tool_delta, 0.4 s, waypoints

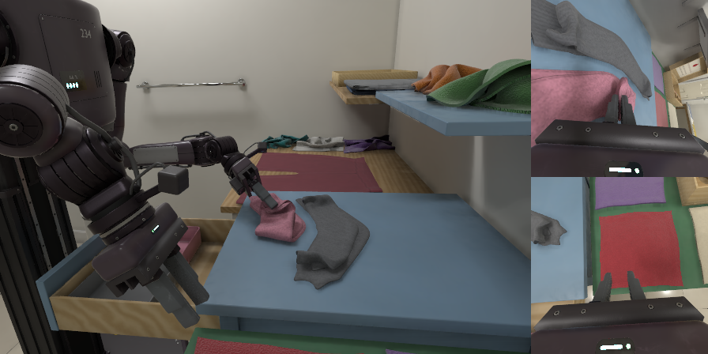R -100 276 322, 50 87 -6, -14 0 -99, 28. L 4 318 707, 61 53 -59, -8 -70 -71, 5. Base. Camera 510, -1 33 94, 100 4 0

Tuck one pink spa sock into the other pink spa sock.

R500500500 L500497500500500500532
